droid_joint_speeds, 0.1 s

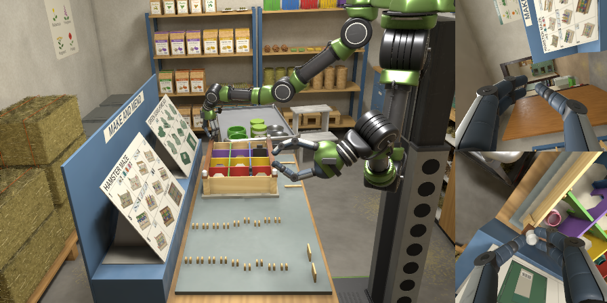R joints 19 43 47 -17 -61 -149, 705 -462 1009, -8 8 -99, -68 72 11, 11, tips 0 -15 144, 12 13 146, -12 13 146. L joints 60 8 131 40 -99 -57, 478 509 1322, 99 -16 0, 5 33 -94, 12, tips 0 15 145, 12 -14 147, -12 -14 147. Torso joints 781. Base. Camera 581 1334 1710, 2 -91 -40, -100 -1 -4

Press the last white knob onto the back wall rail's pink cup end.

[0.00, 0.01, -0.03, -0.01, 0.02, 0.01, 1.00, 0.000, 0.000, 0.000, 0.000, 0.000, 0.000, 0.000, 0.000, 0.000, 0.00, 0.00, 0.00, 0.00, 0.00, 0.00, 0.90, 0.000, 0.000, 0.000, 0.000, 0.000, 0.000, 0.000, 0.000, 0.000, 0.000, 0.000, 0.000, 0.00]
